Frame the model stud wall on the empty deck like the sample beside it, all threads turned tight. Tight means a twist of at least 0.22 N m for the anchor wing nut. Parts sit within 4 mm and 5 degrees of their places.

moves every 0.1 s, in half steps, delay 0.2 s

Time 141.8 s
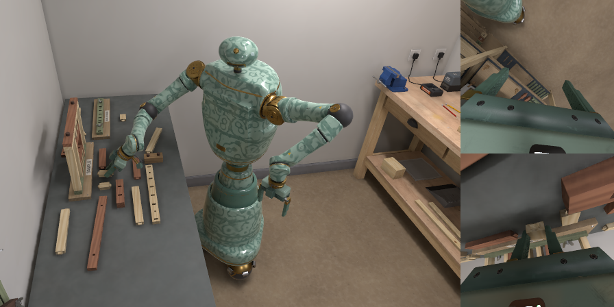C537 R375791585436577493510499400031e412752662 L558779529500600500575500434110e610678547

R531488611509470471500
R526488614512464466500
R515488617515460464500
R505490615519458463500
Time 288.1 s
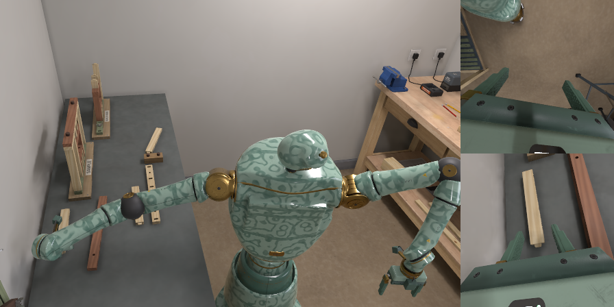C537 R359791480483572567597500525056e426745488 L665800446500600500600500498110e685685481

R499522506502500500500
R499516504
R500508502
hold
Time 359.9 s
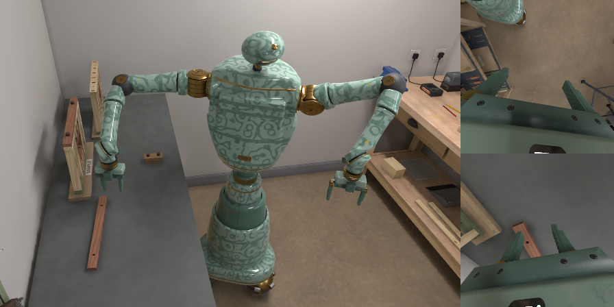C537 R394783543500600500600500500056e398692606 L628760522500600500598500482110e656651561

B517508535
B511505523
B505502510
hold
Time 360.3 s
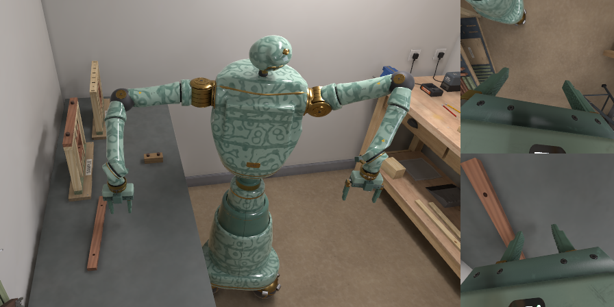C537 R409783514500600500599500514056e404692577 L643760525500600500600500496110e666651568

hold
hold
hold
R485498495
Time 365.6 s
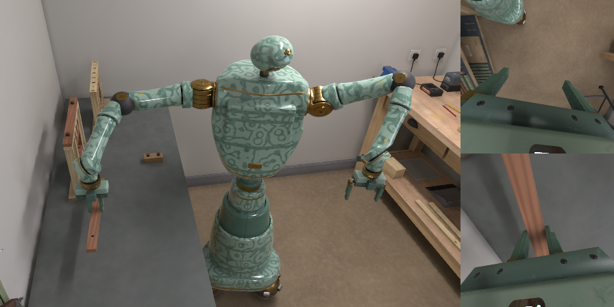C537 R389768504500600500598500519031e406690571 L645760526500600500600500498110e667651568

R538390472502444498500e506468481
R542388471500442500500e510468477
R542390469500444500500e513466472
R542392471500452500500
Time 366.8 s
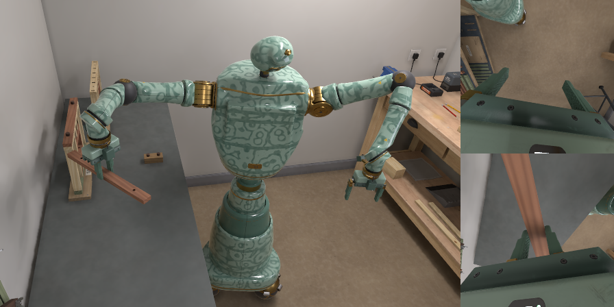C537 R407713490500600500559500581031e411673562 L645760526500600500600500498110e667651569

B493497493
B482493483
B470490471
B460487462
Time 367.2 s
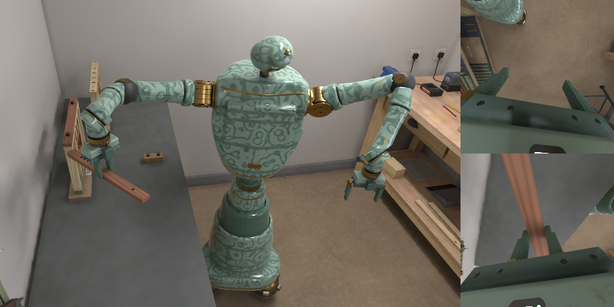C537 R405713493500600500560500580031e410673563 L643760525499600501600501496110e666651569

B454485456
B453484455
B456485457
B462487463
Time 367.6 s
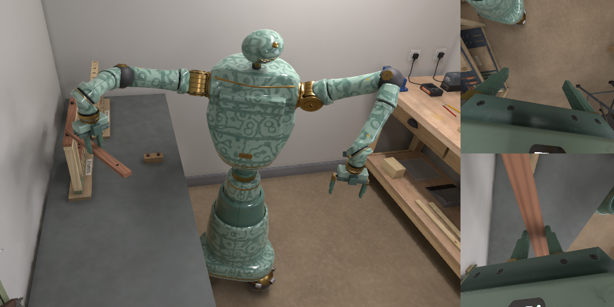C537 R387713529500600499569500572031e402673594 L628760533500600500599500485110e657651572

B472491473
B485495485
B493497493
B492494491
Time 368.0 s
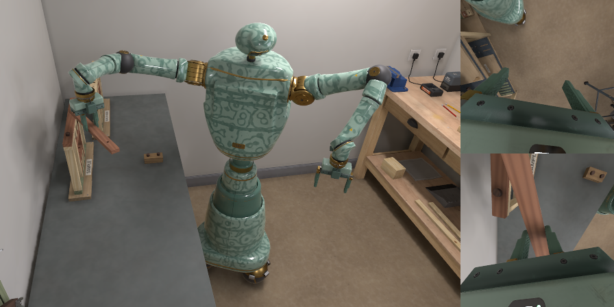C537 R376713560500600499576501565031e396674626 L616759540500600500597500475110e647651576

B483489481
B474483471
B467479463
B463477459
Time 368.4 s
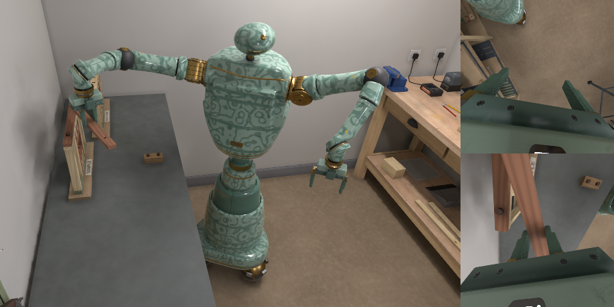C537 R372714571500600501579500562031e395673636 L610760541500600501596501471110e644651577

B462477458
B464477460
B468480465
B474484472
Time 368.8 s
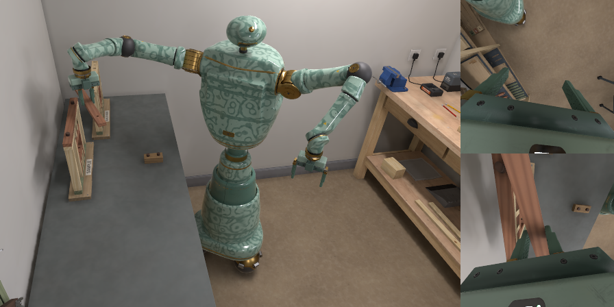C537 R359713610500600500586500552031e390674670 L592760551500600500591500459110e630651582

B483489481
B493495491
B496496494
B492491489
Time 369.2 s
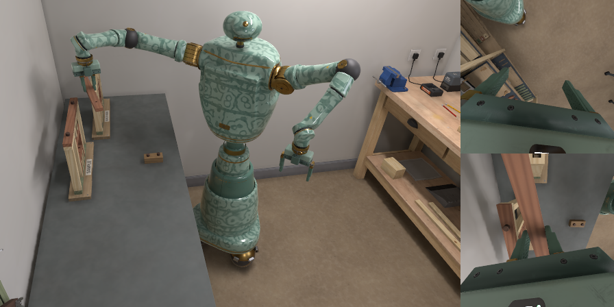C537 R354713635500600499589501545031e389674695 L581759559500600500588500453110e621651586

B485484480
B478478472
B474473465
B471471462
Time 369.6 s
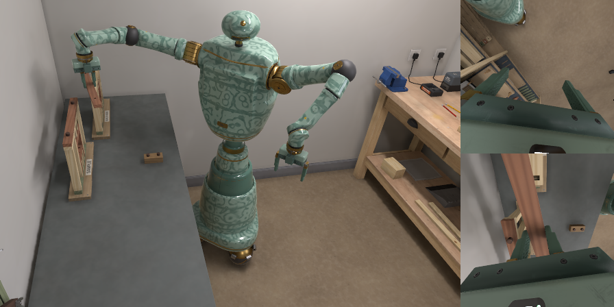C537 R350713647500600500591500541031e388673705 L575760561500600501586501449110e616651588

B471470461
B472471463
B474474466
B478479471
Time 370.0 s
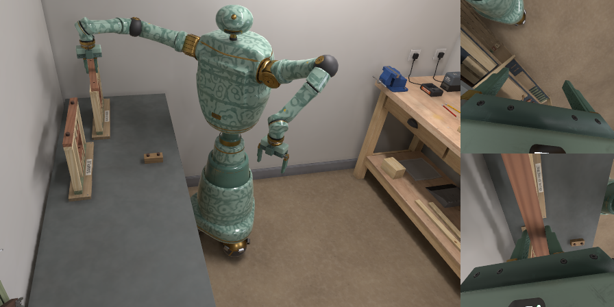C537 R343713685500600500595500531031e388674737 L556760574500600500580500439110e601651595

B485484479
B492491488
hold
hold
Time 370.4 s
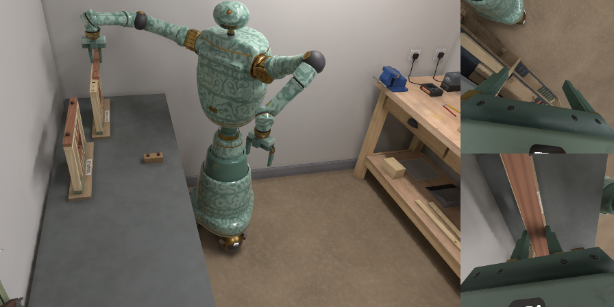C537 R341713711500600499597501523031e390674761 L545759584500600500575500433110e590651601

hold
hold
hold
hold
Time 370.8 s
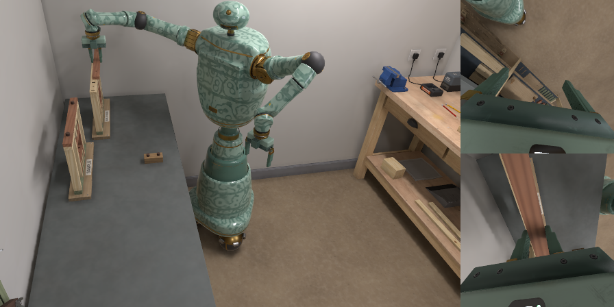C537 R341713711500600500597500523031e390674763 L545760583500600501574500433110e589651602

hold
hold
hold
hold
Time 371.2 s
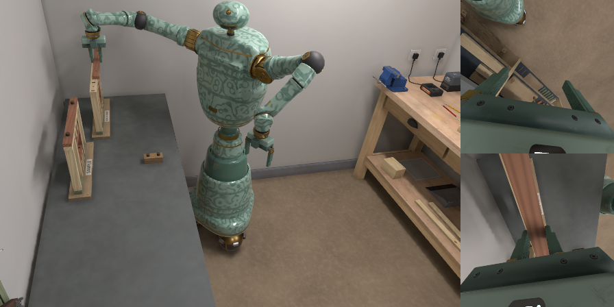C537 R341713711500600500597500523031e390674763 L544760583500600500574500433110e589651602

R485508495
R466516488
R448528482
R440538481
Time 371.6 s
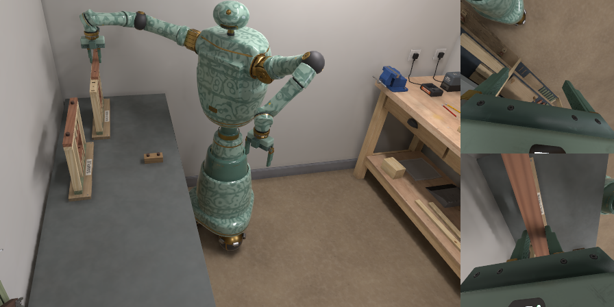C537 R339715710500600500597500523031e390674762 L545760584500600500574500433110e589651602

R456542486
R477540492
R492528499
R500514502498500500500
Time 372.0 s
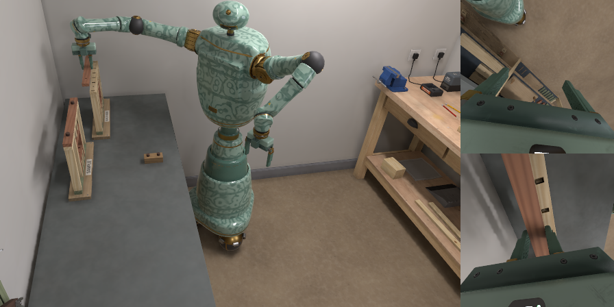C537 R328723707500600500597500523031e387676750 L544760583500600500574500433110e589651602

R502506502
R500502500
R500500500
hold
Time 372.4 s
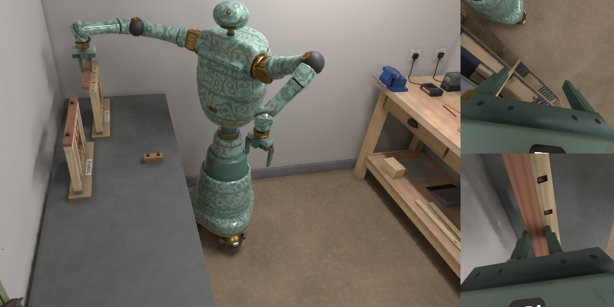C537 R328726707500600499597500523031e387678749 L544760583500600500574500433110e589651602

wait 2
R508500501
R514502503
R517502505502500502500
R521502506
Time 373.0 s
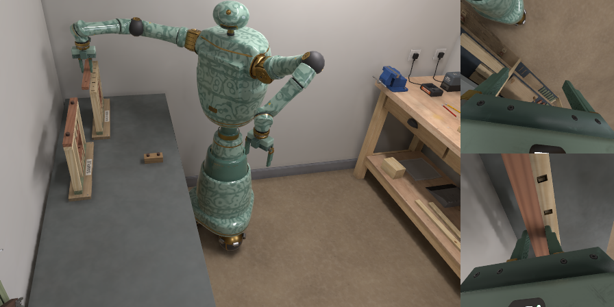C537 R328726707500600499597500523031e387678750 L544760583500600500574500433110e589651602

R523504506
R521506506
R518504503
R512504502500498500500
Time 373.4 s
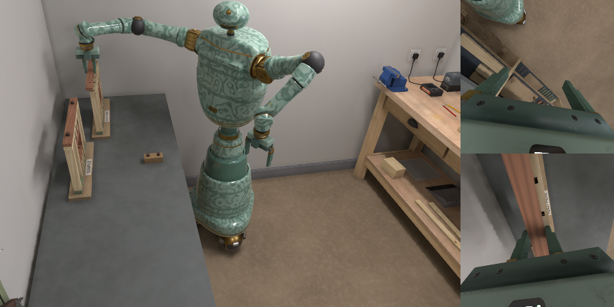C537 R333727708499600500597501523031e388678756 L544760583500600500574500433110e589651602

R506504501
R502506500
R502508500
R502508500
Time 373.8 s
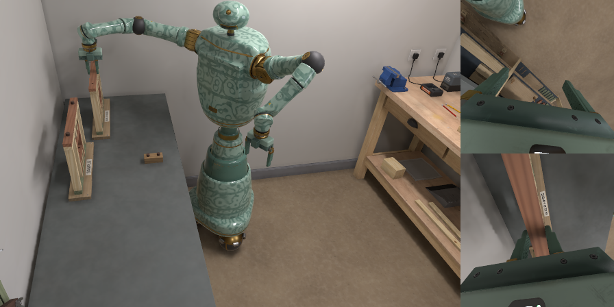C537 R335729708499600500597501524031e388679759 L544760583500600500574500433110e589651602

R500506502
R500504502
hold
hold
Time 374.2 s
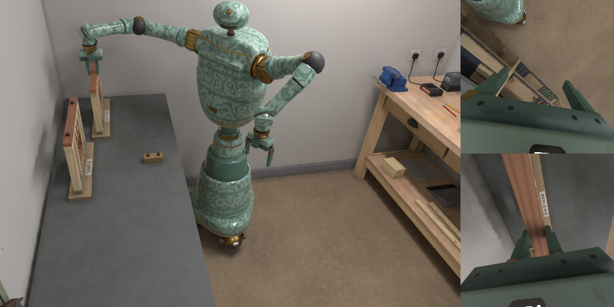C537 R335730708499600500597501524031e388680759 L545760583500600500574500433110e589651602

hold
R500498500
R498492500
R490486498
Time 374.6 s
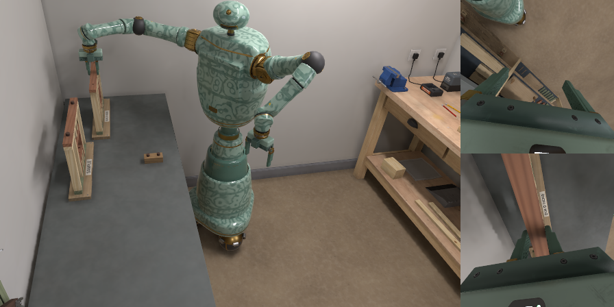C537 R335730708499600500597501524031e388680759 L545760583500600500574500433110e589651602

R480484496
R475486493
R473492493
R479494494
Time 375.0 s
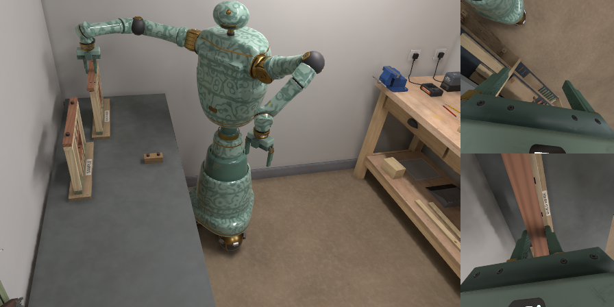C537 R332727708499600500597501524031e388679756 L545760583500600500574500433110e589651602

R486496497
hold
R498498500
hold
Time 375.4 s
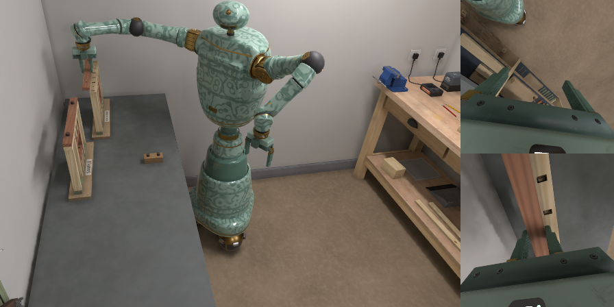C537 R328726707499600500597501524031e387678750 L544760583500600500574500433110e589651602

R500498500
hold
hold
R508500503
R513502504
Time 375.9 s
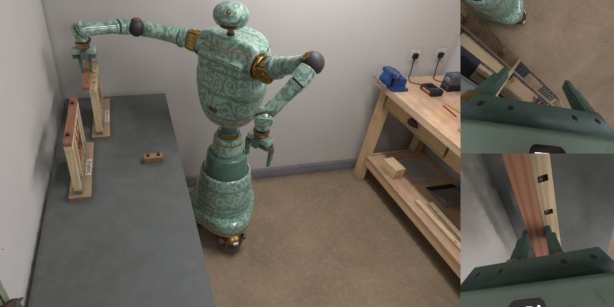C537 R328726707499600500597501524031e387678750 L544760583500600500574500433110e589651602

R517502505
R521502506
R522504504
R521504506
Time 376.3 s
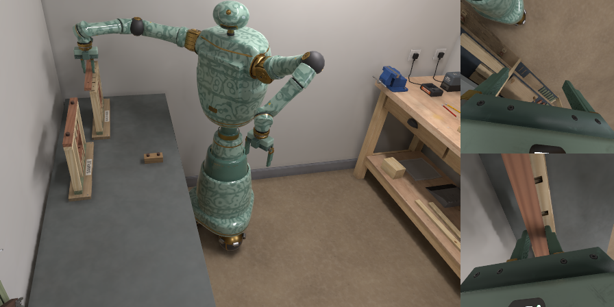C537 R331727707499600500597501524031e387679753 L544760583500600500574500433110e589651602

R517504505
R511504504
R506506501
R504506501
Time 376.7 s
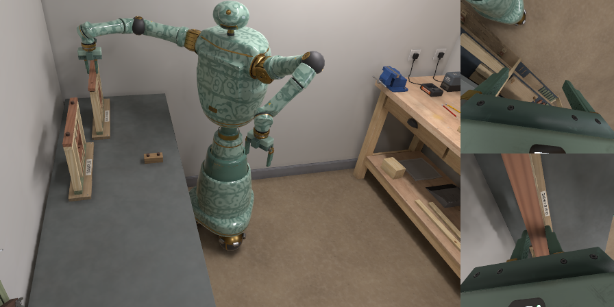C537 R335728708499600500597501524031e388679758 L544760583500600500574500433110e589651602

R502508500
R500508502
R500504502
R500504500
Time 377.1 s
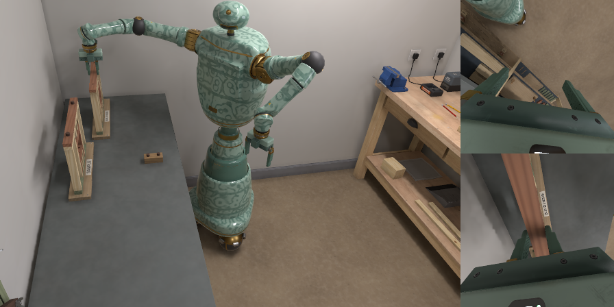C537 R335730708499600500597501524031e388680759 L544760583500600500574500433110e589651602

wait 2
R500500502
R500494502
R499492506
R499492508
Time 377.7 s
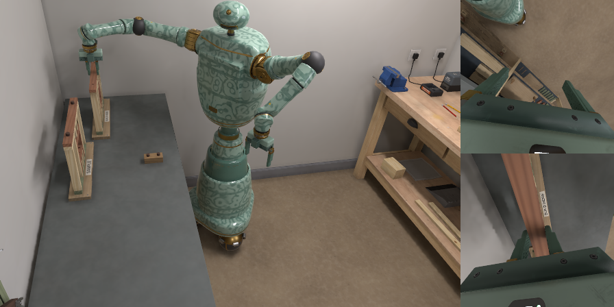C537 R335730708499600500597501524031e388680759 L545760583500600500574500433110e589651602

R498496510
R498500510
R499504506e504494503
R500506502
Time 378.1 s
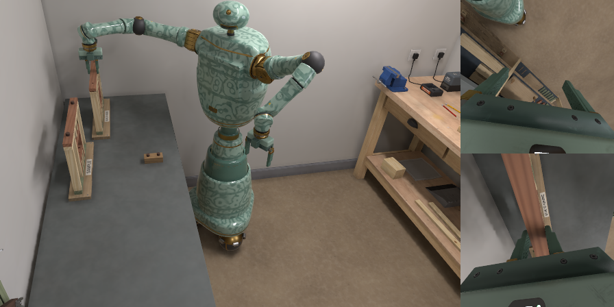C537 R335729710499600500597501524031e388680760 L545760583500600500574500433110e589651602

R500504500
R502504500
hold
R500504500
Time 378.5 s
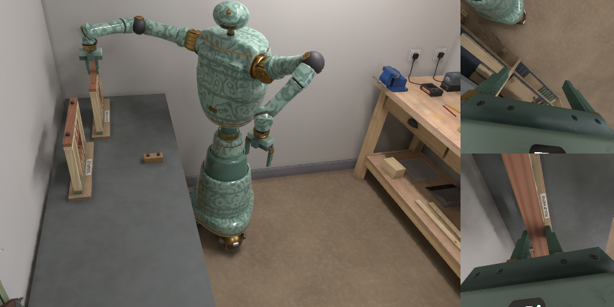C537 R335730711499600500597501524031e388679760 L545760583500600500574500433110e589651602

hold
hold
R500500500
hold
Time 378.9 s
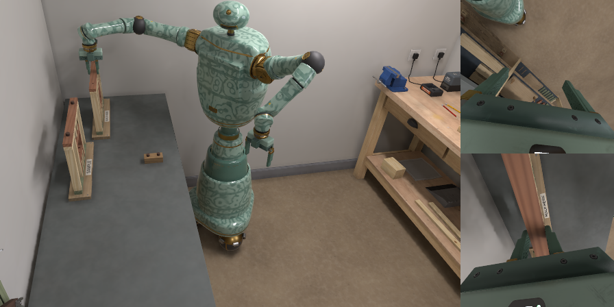C537 R335730710499600500597501524031e388679760 L545760583500600500574500433110e589651602

hold
hold
R500500500500500500513
hold
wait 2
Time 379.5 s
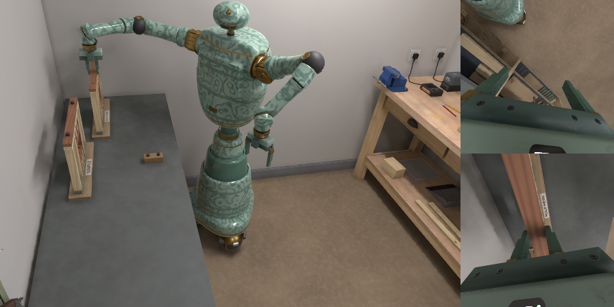C537 R335730710499600500597501524035e388679760 L545760583500600500574500433110e589651602

hold
R502494502
R502488502
R502474500
R503458496500500502496
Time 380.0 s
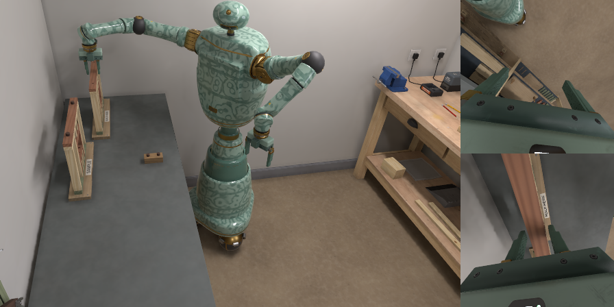C537 R335729710499600500597501524044e388679760 L544760583500600500574500433110e589651602

R512446488
R529444475500500500500
R551454454
R569470435
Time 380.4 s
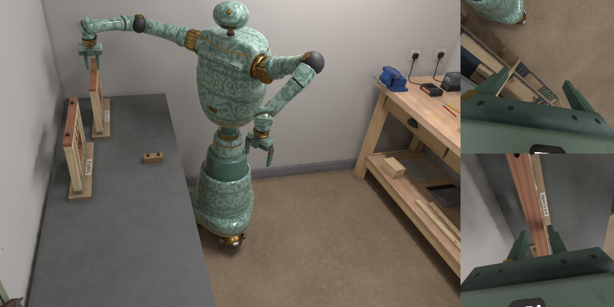C537 R336721709498600500597502524040e389676760 L544760583500600500574500433110e589651602

R581490425
R585506422
R585520422500496498500e499488473
R583530422500488498500
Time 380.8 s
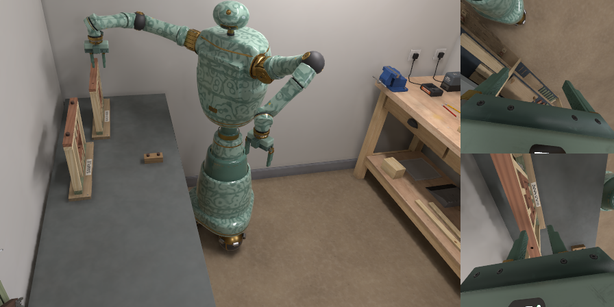C537 R349715697498600500597502524040e389672757 L545760583500600500574500433110e589651602

R583536424498476498500
R583542426498466498500
R580546427500456498500
R578548427500448498500
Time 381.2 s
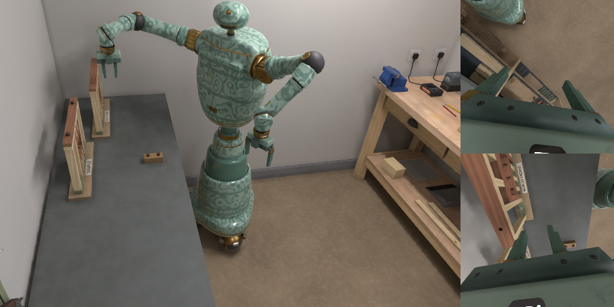C537 R367720680498600500595501532040e388671750 L545760583500600500574500433110e589651602

R576550428498444500500
R576550430498444500500
R573552434500442498500
R571554436500440498500
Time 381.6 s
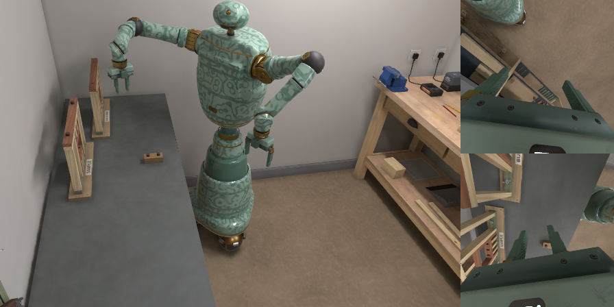C537 R384731664499600500577501564040e387675737 L544760583500600500574500433110e589651602

R568556437498442500500e513530431
R568558437498442500500e516536432
R568564439500442500500
R566570439500444500500
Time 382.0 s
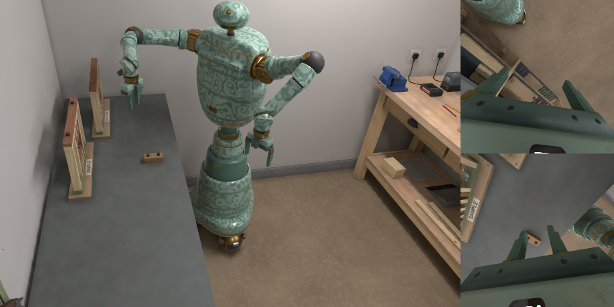C537 R399742650499600500543500591040e389681722 L544760583500600500574500433110e589651602

R564574438498446500500
R561578442498450500500
R556576447498460500500
R551572452500470500500
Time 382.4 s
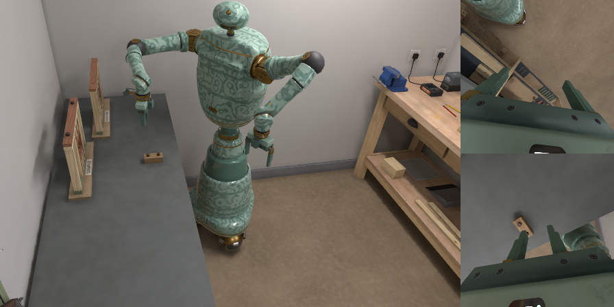C537 R414757636500600501502499600040e395692706 L544760583500600500574500433110e589651602

R541560463500480500500
R532546471
R519530483
R510516492
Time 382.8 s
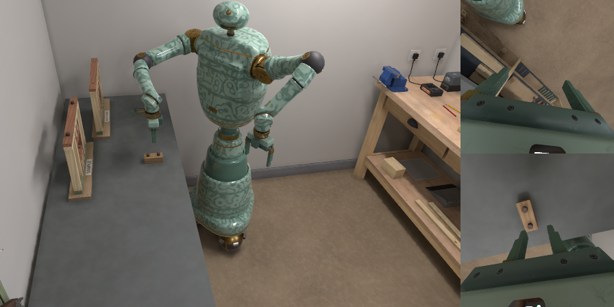C537 R425772626500600501478499597040e404704694 L545760583500600500574500433110e589651602

R505508495
R503506496
R502504498
R502502498
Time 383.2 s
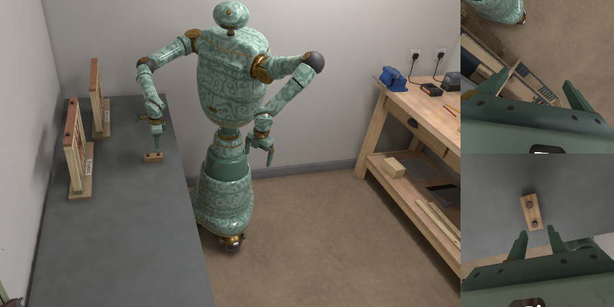C537 R428777623500600501477499597040e407707691 L544760583500600500574500433110e589651602

R502502498
R502502498
hold
hold
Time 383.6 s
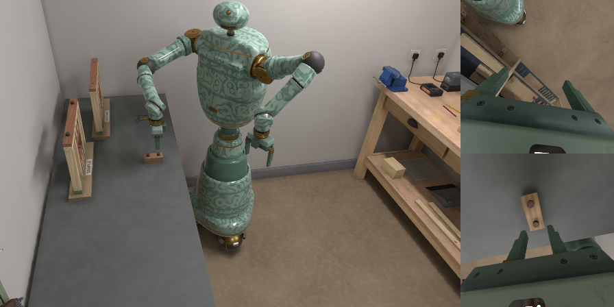C537 R429777622500600500477500597040e408707690 L545760583500600500574500433110e589651602

R500512500
R502526500
R504538499
R502544498
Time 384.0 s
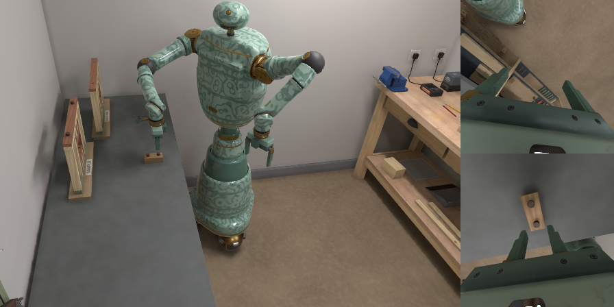C537 R429779622500600500477500597040e408708690 L545760583500600500574500433110e589651602

R500538500498498500500
R502528500
R500516500
R500510500
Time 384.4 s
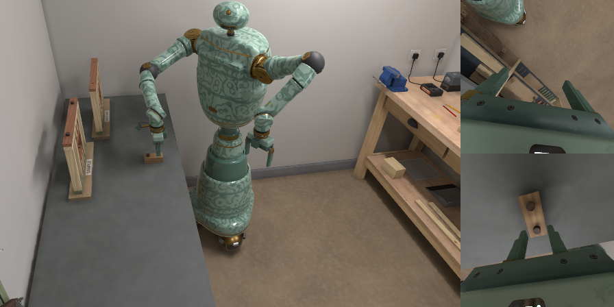C537 R429787622500600500477500597040e411713690 L545760583500600500574500433110e589651602

hold
hold
R502498500500500500460
hold
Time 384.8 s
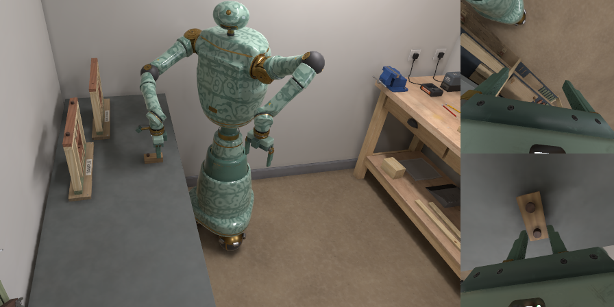C537 R429790622500600500477500597040e412715690 L545760583500600500574500433110e589651602

hold
hold
hold
hold
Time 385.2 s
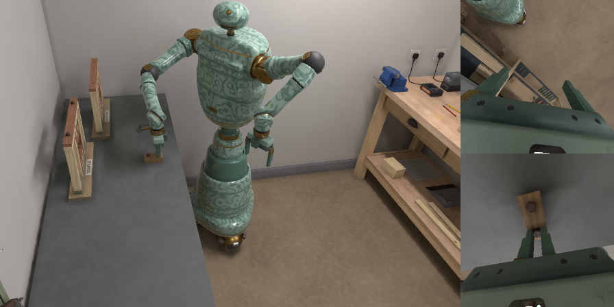C537 R429790622500600500477500597015e412715690 L545760583500600500574500433110e589651602

R500492502
R500480502
R500464500
R500450502
R490432512e472452511
R479418527
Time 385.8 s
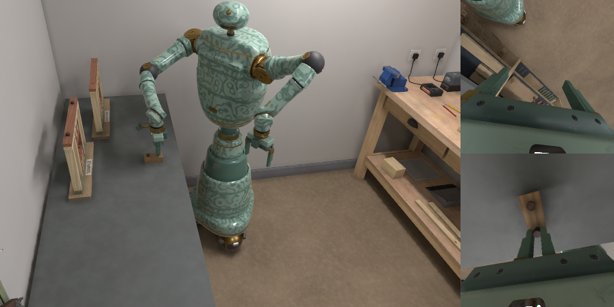C537 R429786622500600500477500597015e410713690 L544760583500600500574500433110e589651602

R463412546
R448414560
R441416568
R440418570
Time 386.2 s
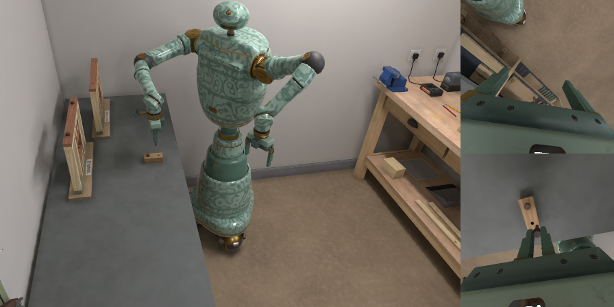C537 R425769627500600499476501597015e402702696 L545760583500600501574500433110e589651602

R440422572
R437426576
R433432579
R430436581
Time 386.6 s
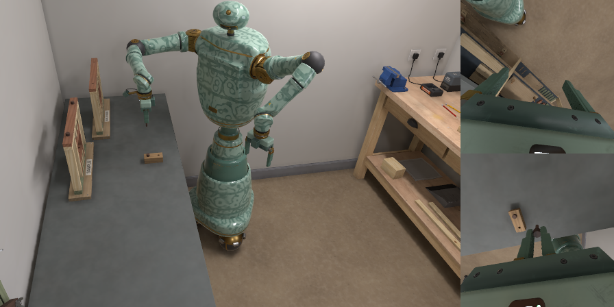C537 R412752642500600499476501597015e392691712 L544760583500600501574500433110e589651602

R430438583
R430440583
R430444583
R428446584
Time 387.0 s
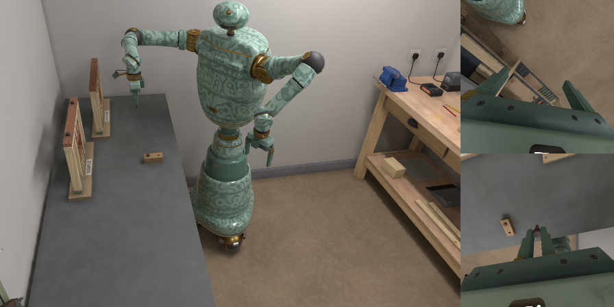C537 R398738659500600499476501597015e387684731 L544760583500600500574500433110e589651602

R427448586
R425450586
R425452588
R425454588
